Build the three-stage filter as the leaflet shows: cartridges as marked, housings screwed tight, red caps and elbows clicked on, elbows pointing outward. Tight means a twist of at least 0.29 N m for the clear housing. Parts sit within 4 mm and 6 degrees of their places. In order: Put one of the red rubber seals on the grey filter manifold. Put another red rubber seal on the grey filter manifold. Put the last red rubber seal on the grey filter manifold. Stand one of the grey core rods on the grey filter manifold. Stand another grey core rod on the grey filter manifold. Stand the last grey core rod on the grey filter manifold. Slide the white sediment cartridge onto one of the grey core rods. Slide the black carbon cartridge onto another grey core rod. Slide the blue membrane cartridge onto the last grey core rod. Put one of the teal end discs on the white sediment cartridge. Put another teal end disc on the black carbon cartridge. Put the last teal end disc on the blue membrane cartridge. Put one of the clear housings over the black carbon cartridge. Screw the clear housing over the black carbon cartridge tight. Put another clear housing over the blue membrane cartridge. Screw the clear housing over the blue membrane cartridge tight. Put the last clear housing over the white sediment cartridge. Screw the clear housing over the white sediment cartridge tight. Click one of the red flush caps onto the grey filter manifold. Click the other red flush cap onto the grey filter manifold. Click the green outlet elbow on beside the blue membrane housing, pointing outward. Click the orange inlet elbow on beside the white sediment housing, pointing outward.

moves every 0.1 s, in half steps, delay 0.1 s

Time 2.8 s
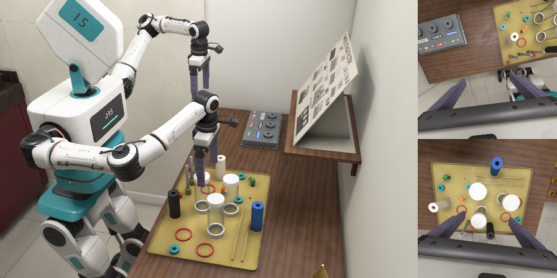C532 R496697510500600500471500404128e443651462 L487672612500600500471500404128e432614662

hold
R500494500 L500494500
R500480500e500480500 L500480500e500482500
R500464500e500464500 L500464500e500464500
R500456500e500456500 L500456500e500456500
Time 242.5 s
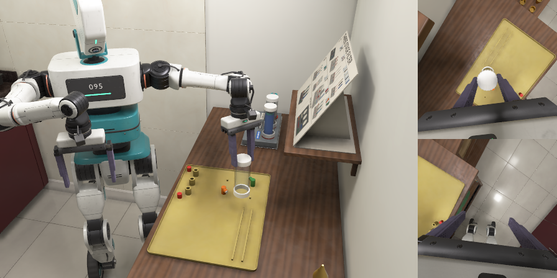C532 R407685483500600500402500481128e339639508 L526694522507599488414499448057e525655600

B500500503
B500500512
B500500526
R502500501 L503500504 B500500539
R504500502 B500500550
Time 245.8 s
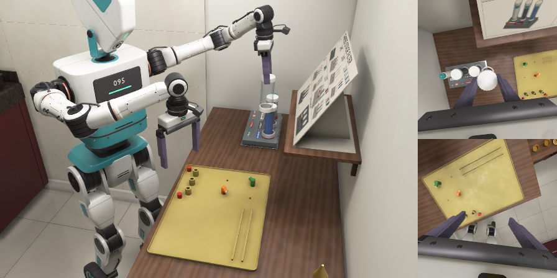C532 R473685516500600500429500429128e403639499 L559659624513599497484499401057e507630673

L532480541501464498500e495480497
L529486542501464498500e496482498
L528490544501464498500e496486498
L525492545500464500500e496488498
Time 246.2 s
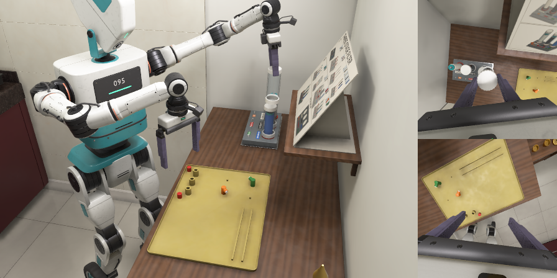C532 R473685516500600500429500429128e403639499 L566655633513599501512500401057e506626672

L524492544500462500500e497490496
L521494545501462498500e498490499
L518496546501464498500e497494501
L516498547501464498500e500494500
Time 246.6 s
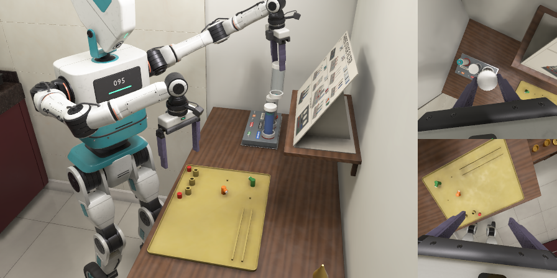C532 R473685516500600500429500429128e403639499 L570654642513599505537500407057e506624672

L514498546500464500500e499494497
L513500548500464500500e499494497
L510500549500464500500e498494499
L509500548501464498500
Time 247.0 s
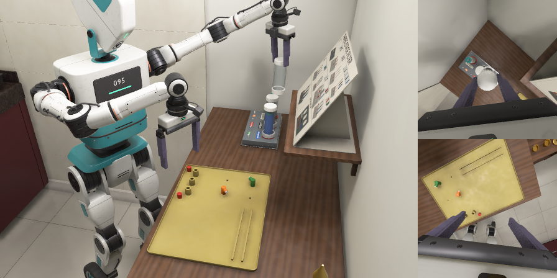C532 R473685516500600500429500429128e403639499 L574654653511599508562499421057e505623672

L506502549501464498500
L503504550500464500500
L502506552502464501500
L501508551502464501500
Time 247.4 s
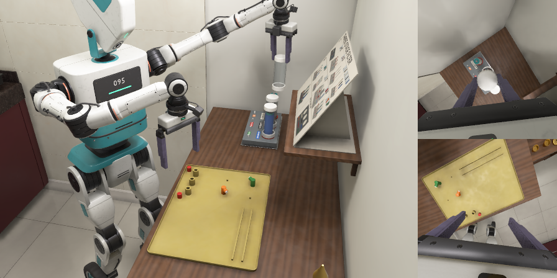C532 R473685516500600500429500429128e403639499 L575654664509599510581499441057e505623672

L498512552500464500500
L495516553501464498500
L495522553501464498500
L494532546500470500500
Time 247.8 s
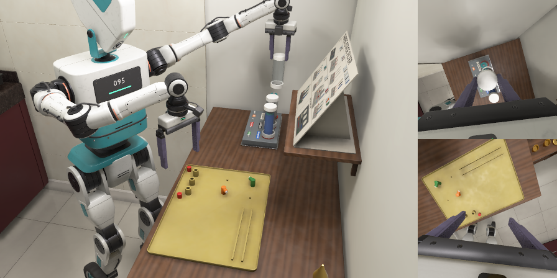C532 R473685516500600500429500429128e403639499 L575657676505599513594499467057e505624674

L494542537502476501500
L497540521502484501500
L498532508
L497518501
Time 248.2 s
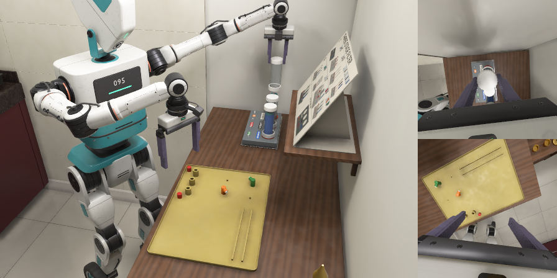C532 R473685516500600500429500429128e403639499 L574666684503599514599500485057e504629679

hold
hold
hold
hold
hold
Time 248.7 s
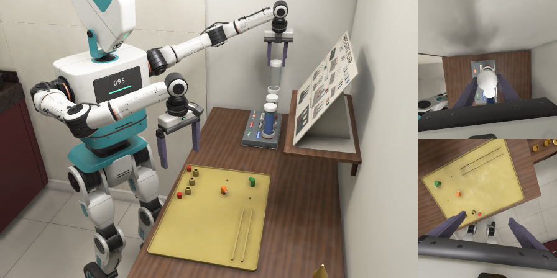C532 R473685516500600500429500429128e403639499 L574668684502599514599500485057e503631680

L501498498
hold
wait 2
L500518500
L500540500
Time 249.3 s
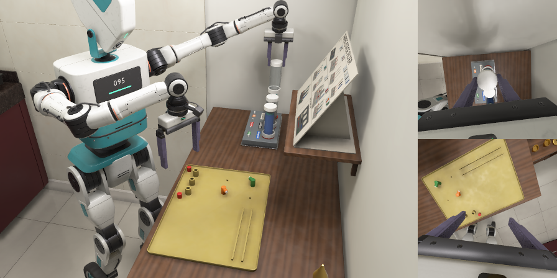C532 R473685516500600500429500429128e403639499 L574668684502599514599500485057e503631680

L500560500
L500570500
L500574500
L500572500
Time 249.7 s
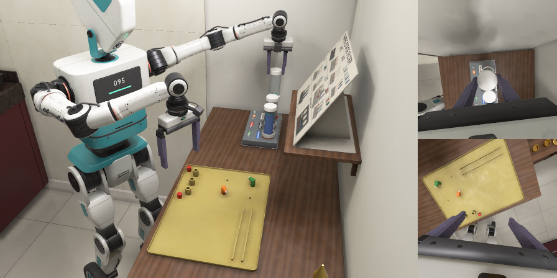C532 R473685516500600500429500429128e403639499 L574682684502599514599500485057e501639686

L500568500
L500560500
L498542499498500499500
L497528501
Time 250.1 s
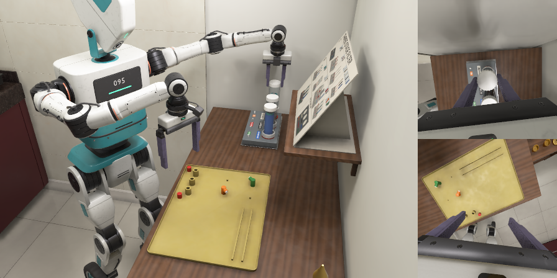C532 R473685516500600500429500429128e403639499 L574695684502599514599500485057e500643688

L500518500
L500510500
L500504500
hold
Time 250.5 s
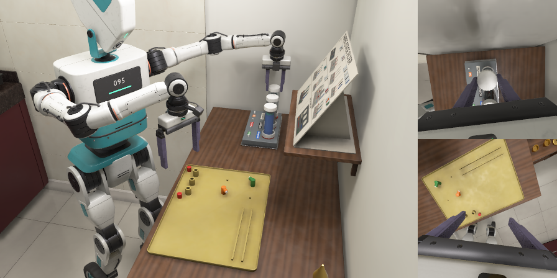C532 R473685516500600500429500429128e403639499 L574700684503599514599499485057e499644690

hold
L501500498500494500514
L501500498496490500513
L500500500484492501500
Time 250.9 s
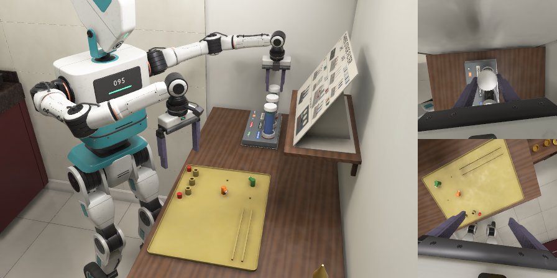C532 R473685516500600500429500429128e403639499 L574700684502599513599499488057e499644689

L502502501474490503500
L502502501481454502500
L500500500493414501500
L500498500500396500500
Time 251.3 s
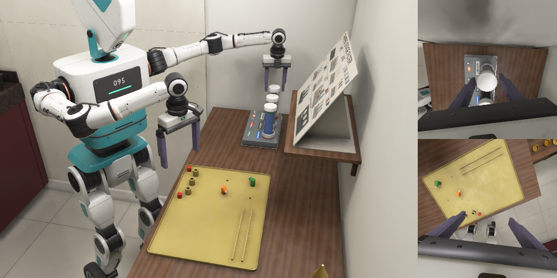C532 R473685516500600500429500429128e403639499 L574701684500600500600500506070e500644689

L499500502500400500482
L500500500500434500500
hold
L502502501501532498500
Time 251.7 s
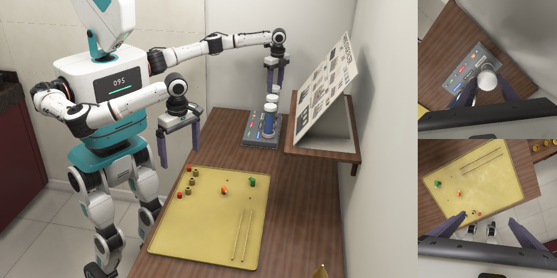C532 R473685516500600500429500429128e403639499 L574701684499600500575501566057e500644688

L501502503501580498493
L501502503501600498504
L501502503501602498500
L501502503501604498500
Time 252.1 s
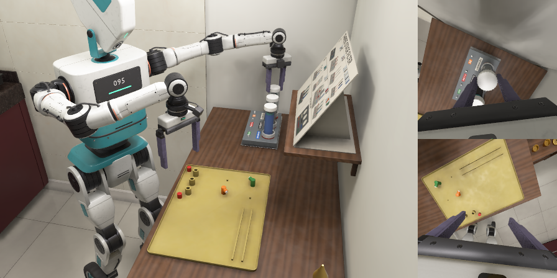C532 R473685516500600500429500429128e403639499 L574701684499600500597501524057e500644688

L502502501499604497500
L502502501498604499500
L502502501498604499500
L502502501499604497500e496496503
